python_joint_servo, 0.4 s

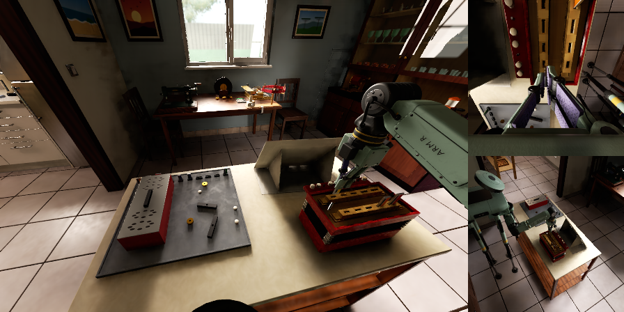R joints 101 108 -72 93 -70 106 85, 538 -382 232, 0 1 -100, -100 -6 0, 3. Torso joints 616. Base. Camera 243 -12 572, 81 -11 -58, -13 -99 0
arm.servo_j([1.755, 1.882, -1.251, 1.625, -1.221, 1.854, 1.485])
arm.gripper.move(0.003)
torso.move(0.616)
base.move(0.000, 0.000, 0.000)

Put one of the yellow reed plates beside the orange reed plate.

arm.servo_j([1.831, 1.897, -1.324, 1.464, -1.263, 1.842, 1.234])
arm.gripper.move(0.000)
